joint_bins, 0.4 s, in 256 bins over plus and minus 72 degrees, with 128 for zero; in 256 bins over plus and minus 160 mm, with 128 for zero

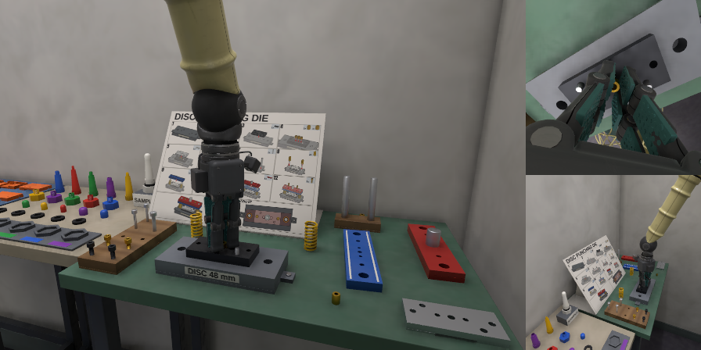R joints 154 3 -10 130 4 -24 43, 552 -311 862, -1 1 -100, -85 -53 0, 9. Torso joints 522. Base. Camera 21 -429 1114, 97 8 -24, 8 -100 0

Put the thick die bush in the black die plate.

128 127 128 128 128 128 128 51 128 128 128 128
